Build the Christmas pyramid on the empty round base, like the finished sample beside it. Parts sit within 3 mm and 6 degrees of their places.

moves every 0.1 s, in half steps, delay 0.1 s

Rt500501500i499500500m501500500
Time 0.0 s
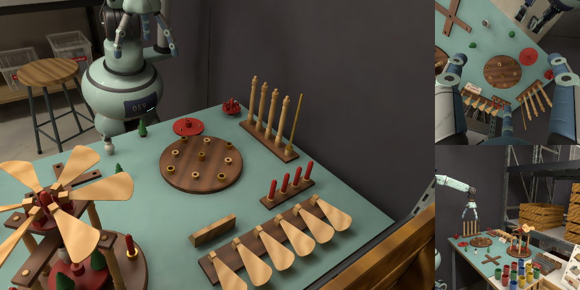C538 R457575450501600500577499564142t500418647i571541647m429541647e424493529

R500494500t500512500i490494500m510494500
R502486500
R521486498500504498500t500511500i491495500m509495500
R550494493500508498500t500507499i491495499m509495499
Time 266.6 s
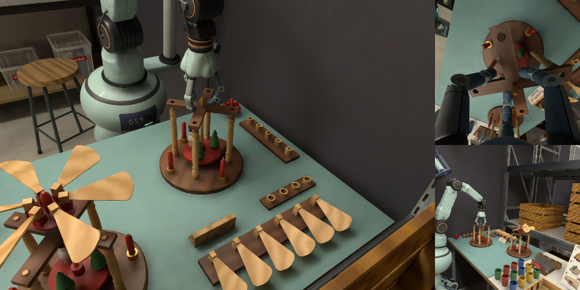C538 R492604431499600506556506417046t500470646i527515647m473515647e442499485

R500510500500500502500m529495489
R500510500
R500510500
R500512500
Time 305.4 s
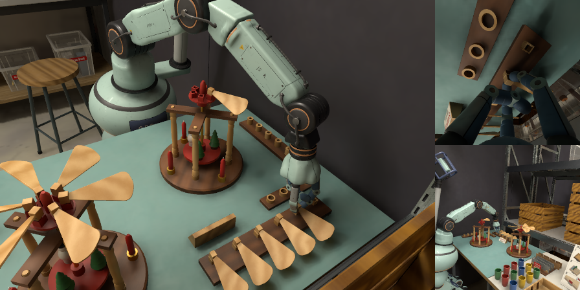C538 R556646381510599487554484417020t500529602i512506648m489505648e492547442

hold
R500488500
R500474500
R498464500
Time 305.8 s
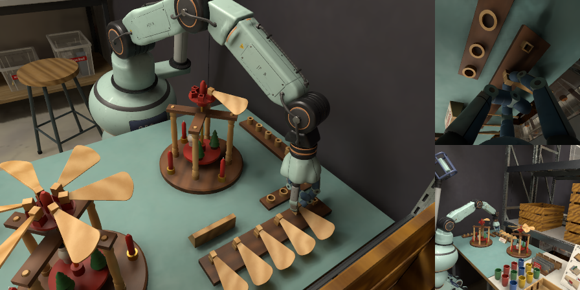C538 R556645381510599487554484417020t500529602i512506648m489505648e492546442

R490462501502506500500
R470456506504520500500
R447450511504534502500
R421438515504548502500
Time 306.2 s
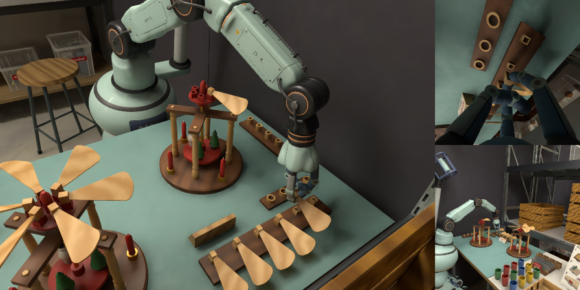C538 R552636382508599488545485412020t500529602i512506648m489505648e489540444

R401428518506560502500
R391422522504568502500
R389422521504572504500
R388422523504572504500
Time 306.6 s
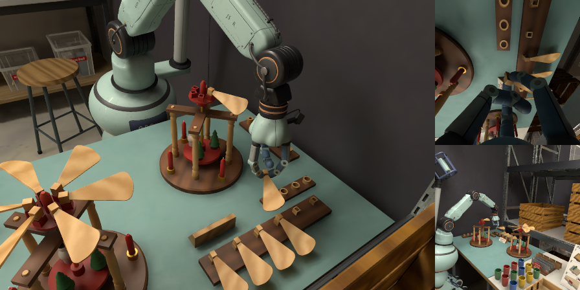C538 R531620386502599488502488401020t500529602i512505648m489505648e477523450

R388422525502570504500
R392420532500570506500
R397418542498574506500
R410420561498574508500
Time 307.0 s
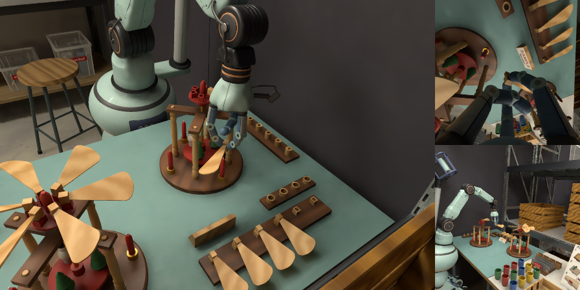C538 R507603392494599490452488413020t500529602i512506648m489505648e463509460

R425422578496572508500
R451432591496562506500
R474444595496550506500
R489456587496540506500
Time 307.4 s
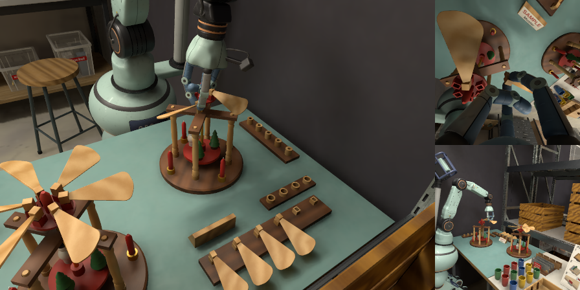C538 R493588409486599492417484446020t500529602i512505648m489505648e451498476

R494470574498532504500
R497484554498524502500
R498496534500514502500
R497508518502506502500
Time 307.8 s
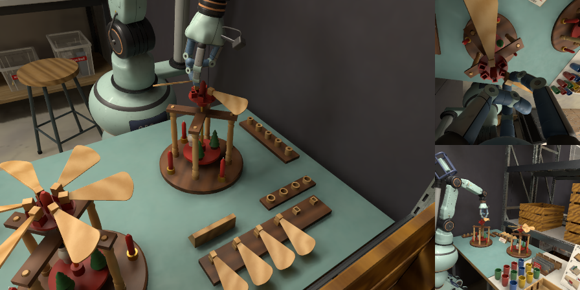C538 R492582423482598493408481466020t500529602i512505648m489505648e444495486

R496514508
R496514502
R498508500
hold
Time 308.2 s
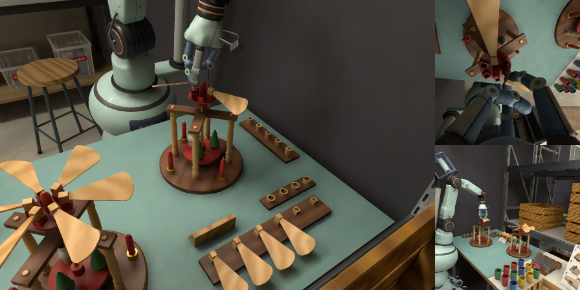C538 R491585425481598494408480467020t500529602i512505648m489505648e443495487

R500500500
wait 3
R500502502502496500500
R500504502504492500500
R498504502504494500500
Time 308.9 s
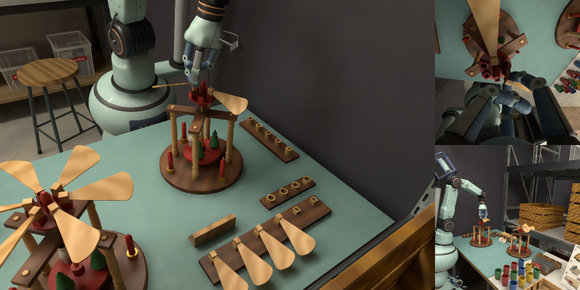C538 R491585425481598494408481466020t500529602i512505648m489505648e443495487

R496504502
R496506502
R496508502
R498506502
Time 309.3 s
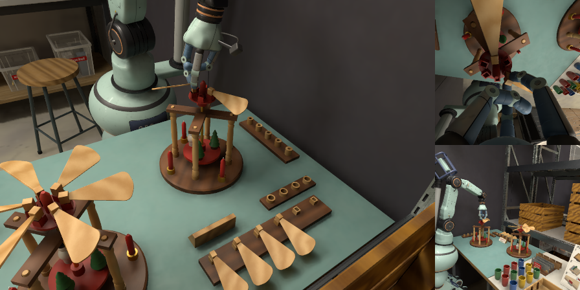C538 R490586426482598495409481463020t500529602i512505648m489505648e443495486

R500504500
R502502500
hold
hold
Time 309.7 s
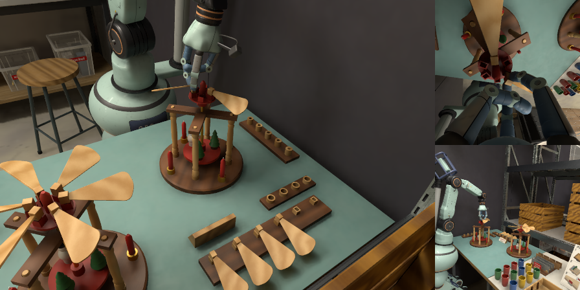C538 R490587426481598495409481463020t500529602i512505648m489505648e443495486

hold
hold
hold
R500504500
R500508500504504500500
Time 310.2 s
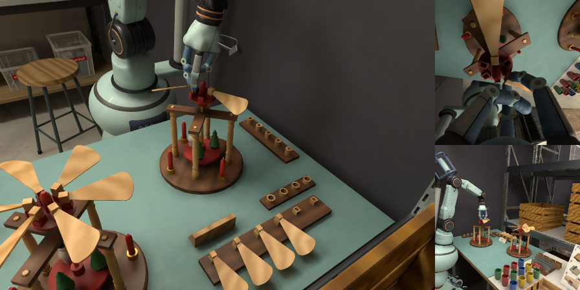C538 R490587426482598495409481463020t500529602i512505648m489505648e443495486

R500510498506506500500
R500512498506506500500
R498508500504504500500
hold
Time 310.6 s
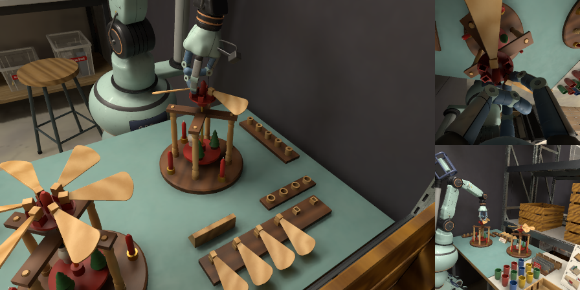C538 R490589426481598500408482466020t500529602i512505648m489505648e445495484

R500500500
hold
hold
Rt500499498i506503500m492504500
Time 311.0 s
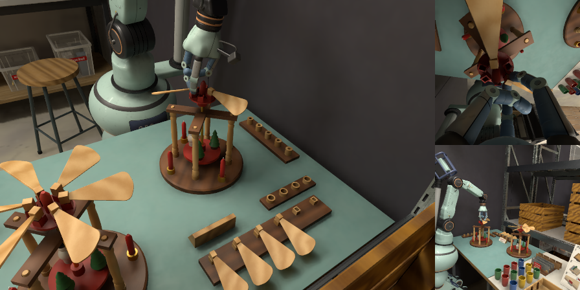C538 R490589426481598500408482466020t500529602i512505648m489505648e445495484

Rt500499499i510506500m491505499
Ri509505499
Ri507505500m493505500
Rt500500501i501501500m498502500
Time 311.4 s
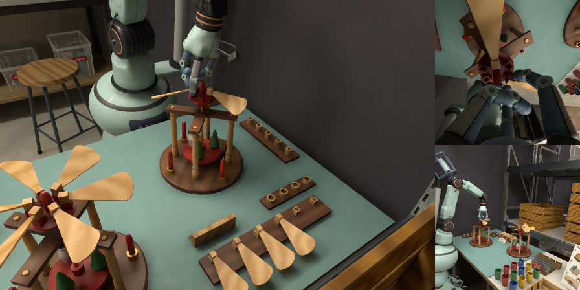C538 R490589426481598500408482466031t500528601i519510647m481510647e445495484

Rt500501501i498500500m501500500
hold
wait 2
R500484500
R500468500
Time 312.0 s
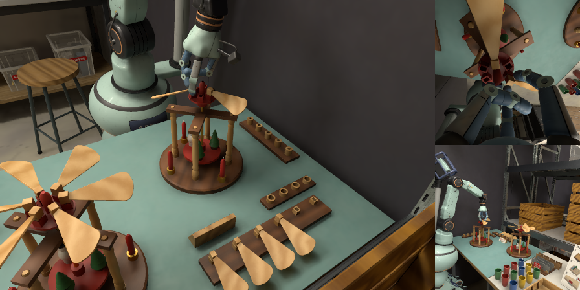C538 R490589426481598500408482466031t500529602i518510647m481510647e445495484

R500462500
R504468496502496500500
R517486481506482498500
R534504464508468498500
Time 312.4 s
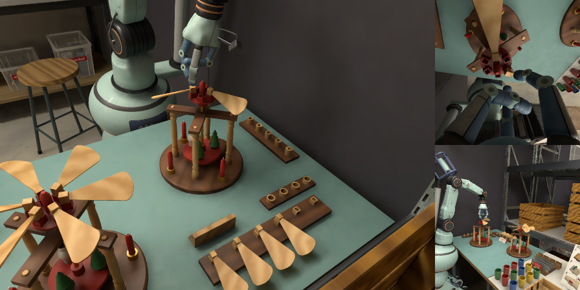C538 R490582426481598500408483465031t500529602i518510647m482510647e444495486

R553522443510450497500
R570536428512432493500
R581546419515422491500
R587550411515416489500
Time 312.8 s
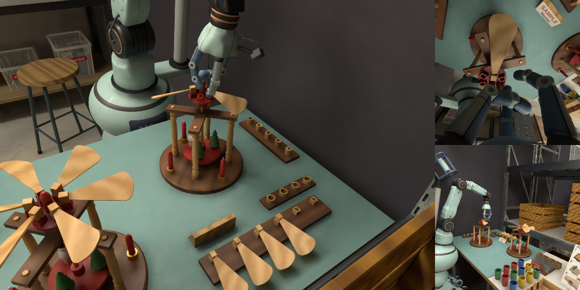C538 R501586414484599502426489434031t500529602i518510647m482510647e454499475

R588552409511416489500
R590554407511414489500
R588554407509414488500
R588556409509414486500
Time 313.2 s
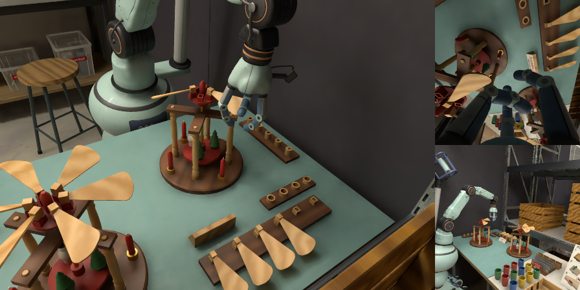C538 R520597395490599504479501402031t500529602i518510647m482510647e470514456

R583564415507418488500
R577574420505426488500
R558584439503444490500
R536590460500464492500
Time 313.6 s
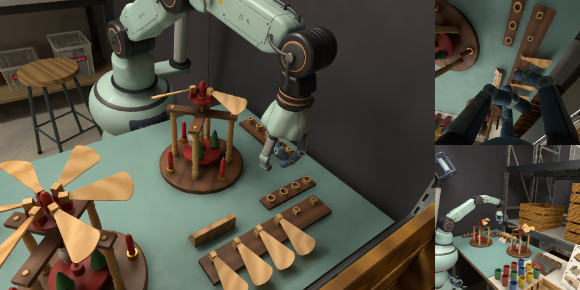C538 R538611377496600505539507408031t500529602i518510647m482510647e484540439

R519588479498480496500
R506584492
R502570498
R500552498
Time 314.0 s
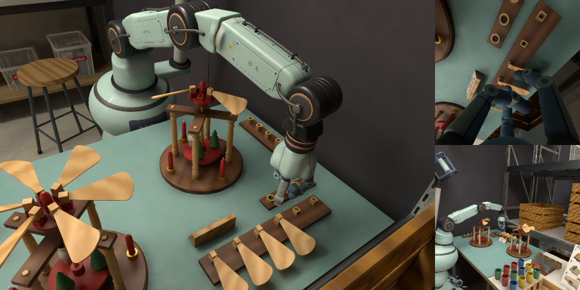C538 R543630372498600505555506417031t500529602i518510647m482510647e488555434

R500536500
R500524500
R500512500
R500506500
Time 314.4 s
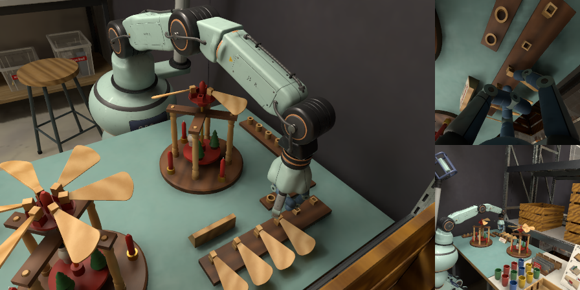C538 R543638372498600505554505416031t500529602i518510647m482510647e489557433

hold
hold
hold
R502506500
R502514500
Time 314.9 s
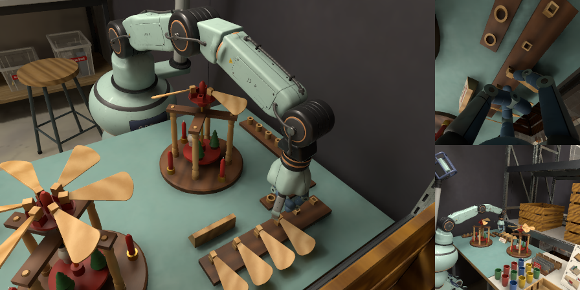C538 R543639372498600505554505416031t500529602i518510647m482510647e489558433

R502524500500498498500
R502528500
R500526500
R500518500
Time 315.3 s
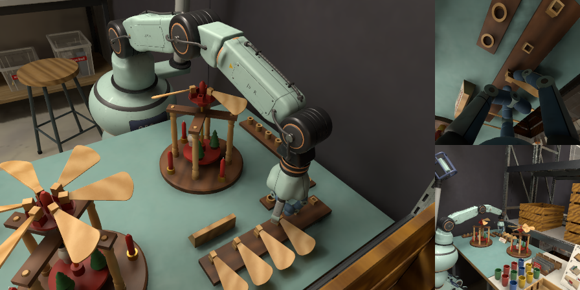C538 R543644372499600505555505417031t500529602i518510647m482510647e489560433

hold
R500502500
hold
hold
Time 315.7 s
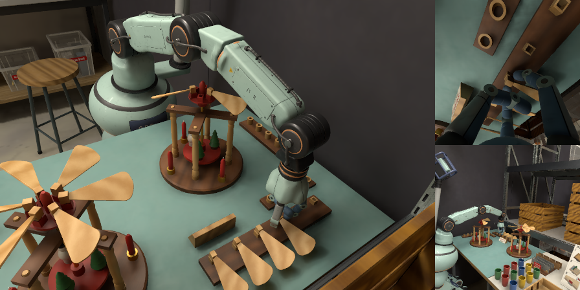C538 R543646372499600505555505417031t500529602i518510647m482510647e490561432

Ri492495500m508496500
hold
hold
Rm504498499
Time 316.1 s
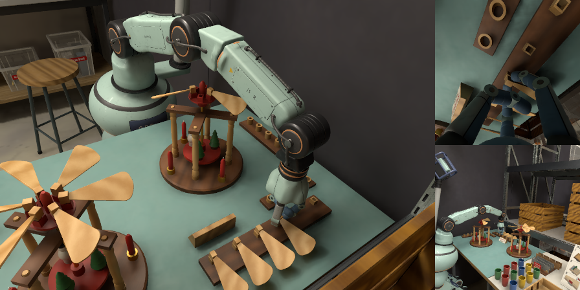C538 R544646372499600505555505417023t500529602i513507647m487507648e490561432

Ri495498498m505498498
Ri493498498m508497497
Ri491498497m510496496
Ri490498496m511496495
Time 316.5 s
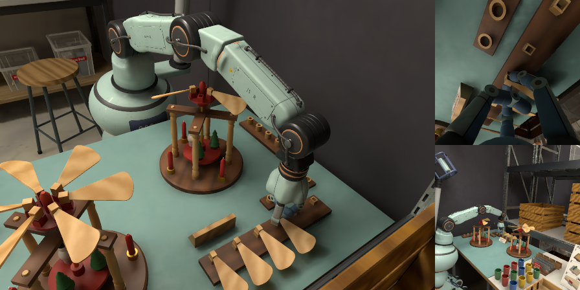C538 R544646372499600505555505417021t500529602i512506648m488506647e490561432

Ri488499494m513496494
Ri487499493m514497493
hold
hold
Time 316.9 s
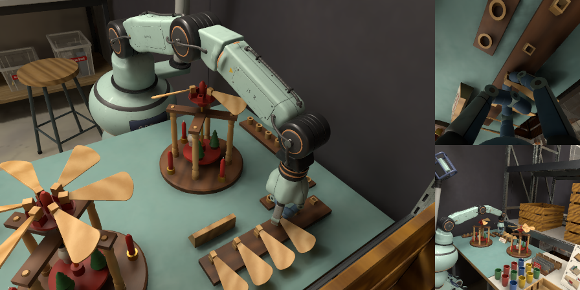C538 R544646372499600505555505417020t500529602i511506647m488506647e490561432

R500486500
R500472500t500499499i498500500m502501499
R498462502500502500500i496501500m503501499
R490460503500504500500i495501499m504501498
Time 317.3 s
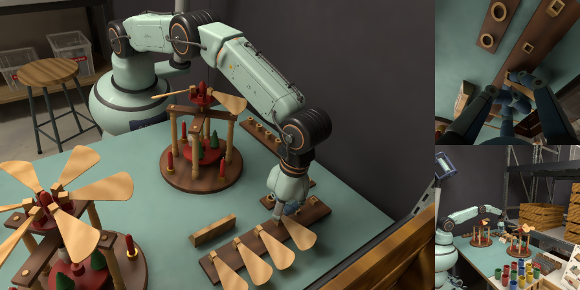C538 R543643372499600505555505417021t500528602i512506647m488506647e489559433

R469450512500510500500i492500498m507501497
R446440525500516502500t500500501i490499496m509500496
R424428536500522502500i489498495m510498495
R409420543500526502500
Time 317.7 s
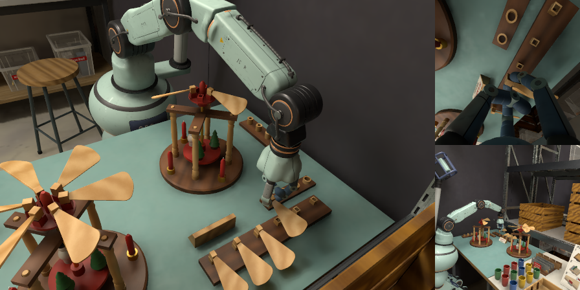C538 R535631375499600505547505412021t500528602i512507648m488507647e485545436

R407416551498528502500
R408414557498530502500i498499498m503498499
R416414567500532504500i497498497m505498499
R425414576502532504500i496498497m507497499
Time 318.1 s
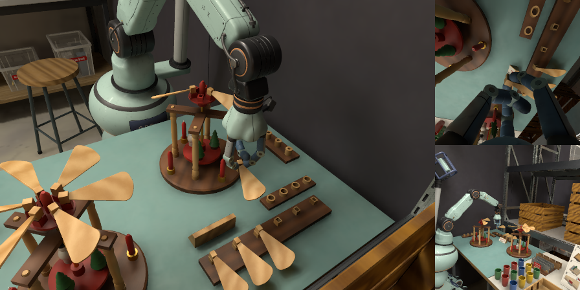C538 R516613386499600503527503404020t500528602i512506647m488506647e470520448

R439412585500530504500t500500499i494498497m509498498
R449414591500530504500i492499497m511498497
R458420596500530502500i489500498m511499496
R467428590500526502500
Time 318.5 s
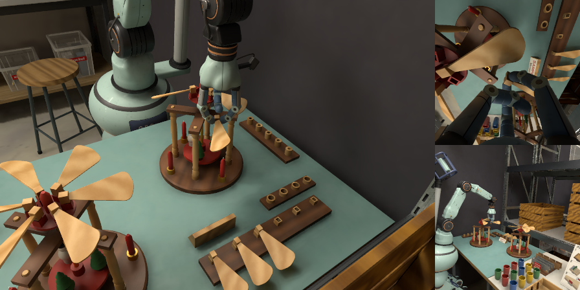C538 R503595405498600502505503400019t500528601i513505647m489505648e457503467

R473440579502522502500
R480454563502518502500
R485470543502514502500t500501501i497500498m501501498
R492488526500508502500t500500499i495500496m500502497
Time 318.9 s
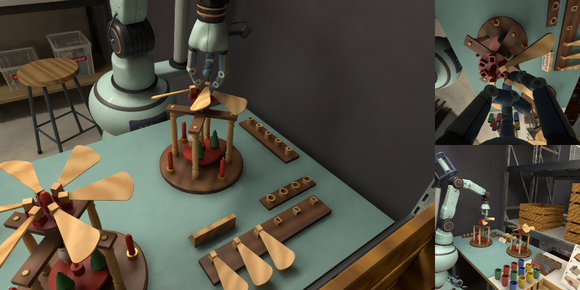C538 R497583421498600502489502401019t500528601i513506648m489505648e446496483

R495504512i495502496m499504498
R496514502502502500500i493502495m503503496
R496512498i492501496m506501497
R496508498t500500501i492499497m510498497
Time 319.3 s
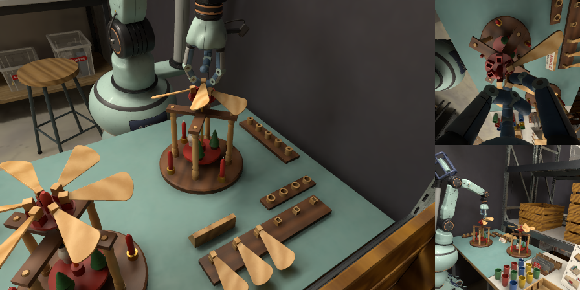C538 R496584423497600503486503401022t500528600i510508645m486509646e444495485

hold
hold
hold
hold
hold
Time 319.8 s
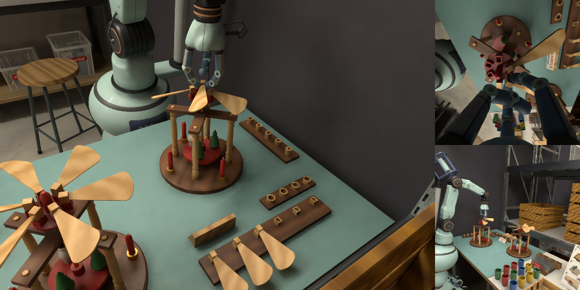C538 R496584423497600503486503401021t500528601i511507646m487508647e444495485

R500504500496506506500
R500506500491512510500
R498508498
R494510498498504502500
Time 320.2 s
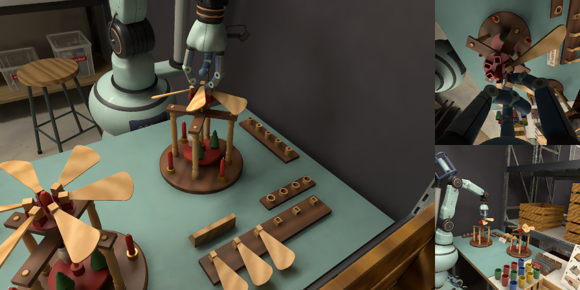C538 R495585423493600500481499402021t500528601i511507646m487508647e444495485

R492510498
R494508498
R498506500
R502504502
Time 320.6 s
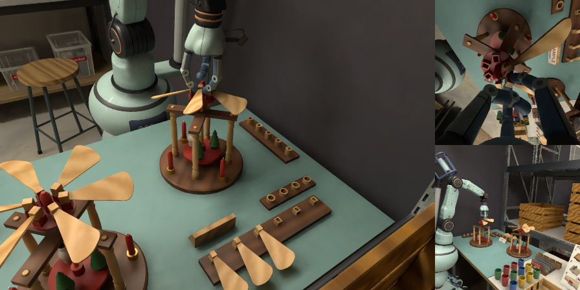C538 R494587422493600500480498402021t500528601i511507646m487508647e445495484

hold
hold
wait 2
R500504500500500502500
R500508500500502504500
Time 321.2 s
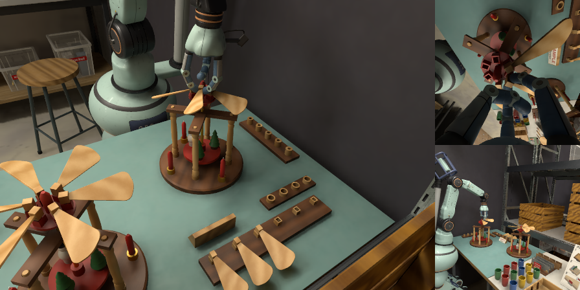C538 R494588422493600500480498402021t500528601i511507646m487508647e445495484

R502510500500502504500
R502510500500502504500
R500510500500502504500
hold
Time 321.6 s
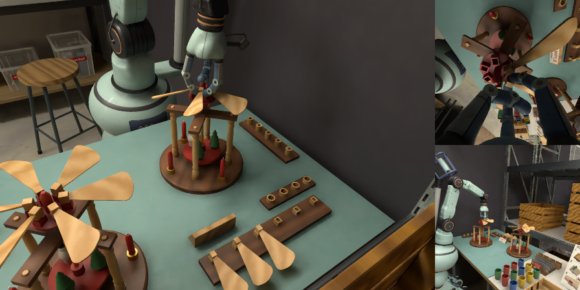C538 R495590422490599500479497402021t500528601i511507646m487508647e446496483

hold
hold
hold
Ri509505499m494503500
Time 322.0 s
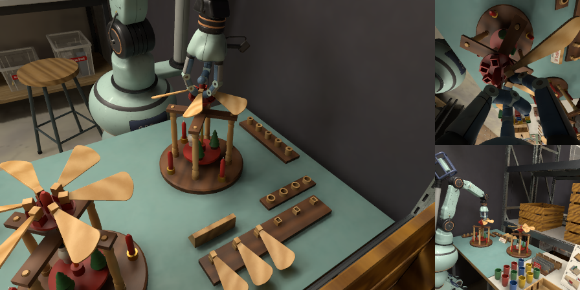C538 R494590422489599500478497402021t500528601i511507646m487508647e446496483

Rm491505500
Rm490506500
Rt500500501i506503500m495503500
Ri501500501m500499500
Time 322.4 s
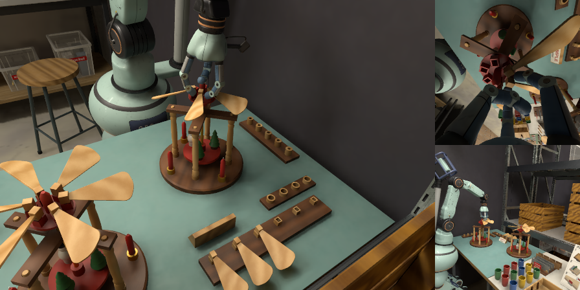C538 R494590422489599500478497402033t500528601i519512645m479513647e446496483

Rm503498500
Ri498498502m503498500
hold
hold
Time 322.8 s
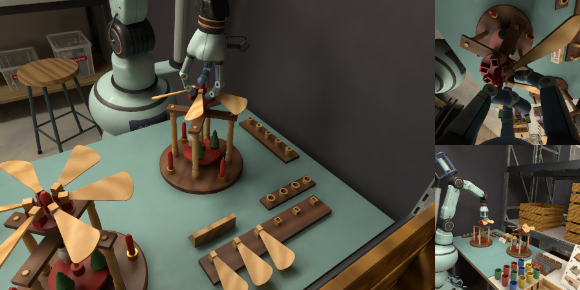C538 R494590422489599500478497402032t500528602i519511647m481511647e446496483

hold
R500484500
R502468500
R504456496502500500500
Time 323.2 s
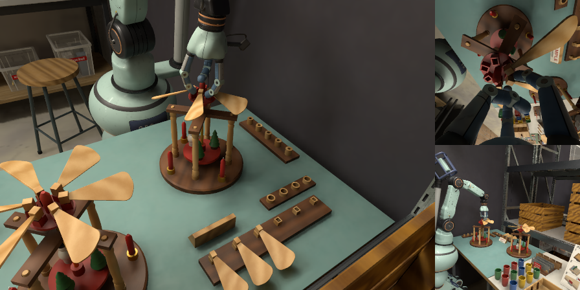C538 R494588422489599500478497402030t500528602i518511647m482511647e446496483

R509454488502496500500
R526470469502488498500
R543494448504480498500
R560522427504474498500
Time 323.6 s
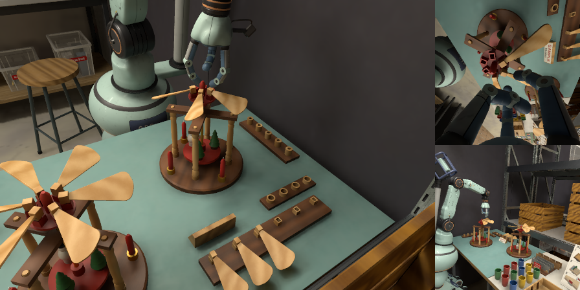C538 R498580418490600500484499401030t500528602i518511647m482511647e447496482

R573542412504468496500
R570552404504464494500
R560556397504462494500
R545558390504462494500
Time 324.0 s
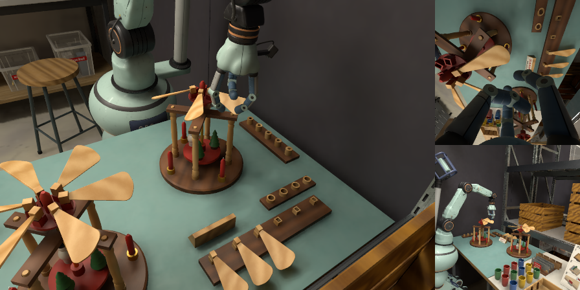C538 R513589399492600502509503400030t500528602i518511647m482511647e461505465

R531558388504464494500
R515560383502464492500
R501560382502464494500
R493568385502466494500
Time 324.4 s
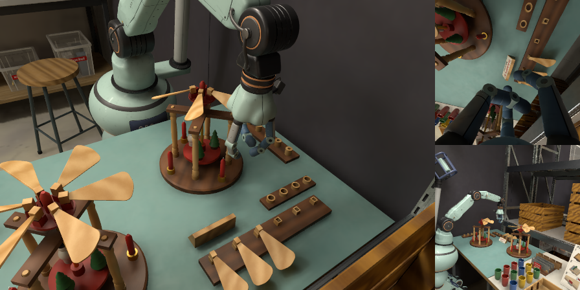C538 R518602375495600504535506407030t500528602i518511647m482511647e471523445

R492580399502470494500
R492592425500478496500
R497596452498486496500
R499592476
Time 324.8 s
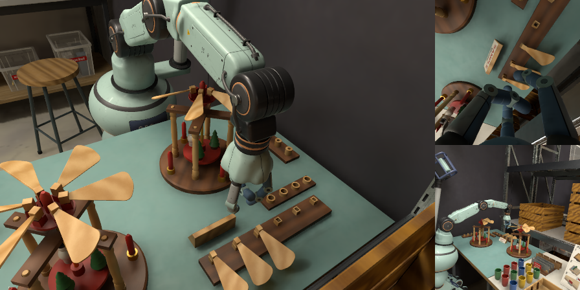C538 R517620356497600506553506415030t500528602i518511647m482511647e475547429

R498580492
R498564500
R500546500
R500530500
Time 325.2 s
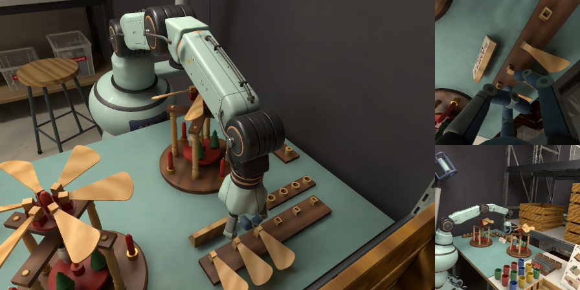C538 R517636354498600505554505416030t500528602i518511647m482511647e475555425

R500520500
R500512500
hold
hold
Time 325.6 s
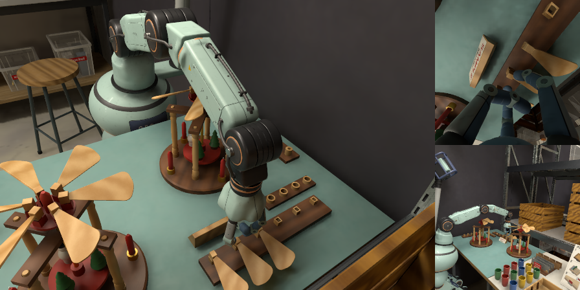C538 R517640354498600505554505416030t500528602i518511647m482511647e476556425

hold
R500500500
hold
hold
R502512498500498500500
